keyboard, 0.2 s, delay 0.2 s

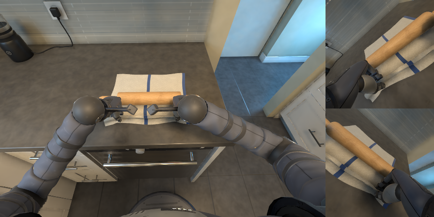R 57 506 326, 0 100 0, -2 0 100, 0, tips 15 36 126, 21 52 126, 4 50 126, -12 47 121, -28 49 109. L -171 506 321, 0 100 -1, 2 -1 -100, 0, tips 15 -37 126, 21 -53 126, 4 -51 126, -13 -47 122, -27 -49 109. Base. Camera 1437, 0 81 58, 100 0 0

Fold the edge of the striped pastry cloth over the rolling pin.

R> d1 r6 w2 thumb 2 13 -9 index -2 -8 -4 middle 0 -2 -2 L> r7 w1 thumb 3 -19 -11 index -1 10 -5 middle 0 5 -3
